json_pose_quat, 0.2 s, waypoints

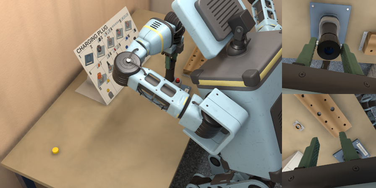R 395 -255 228, 0 -1 -100, -97 23 0, 40. L 394 -1 184, 1 1 -100, 10 -100 -1, 48. Base. Camera -183 931 1091, 44 -55 -71, -78 -63 0
{"right": {"position": [0.395, -0.255, 0.228], "rotation": [0.003, 0.620, -0.785, 0.002], "gripper": 0.040}, "left": {"position": [0.394, -0.001, 0.184], "rotation": [0.005, -0.999, -0.049, -0.004], "gripper": 0.048}, "base": [0.000, 0.000, 0.000]}

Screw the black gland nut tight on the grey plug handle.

{"right": {"position": [0.395, -0.256, 0.227]}, "left": {"position": [0.394, -0.001, 0.183], "rotation": [0.002, -0.956, -0.293, -0.005]}}
